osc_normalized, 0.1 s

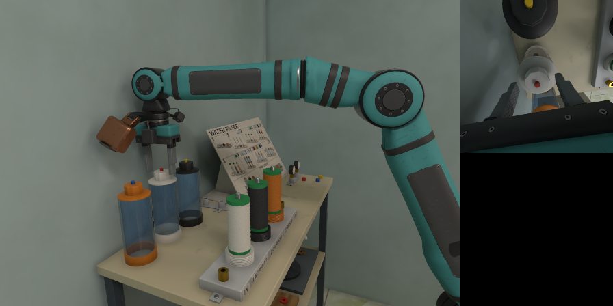R 768 367 203, 0 0 -100, -95 -31 0, 63. Camera 119 827 421, 64 -74 -23, -76 -65 -3

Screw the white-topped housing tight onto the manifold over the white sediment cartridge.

[-0.001, -0.002, -0.015, 0.000, 0.000, 0.000, -0.15]
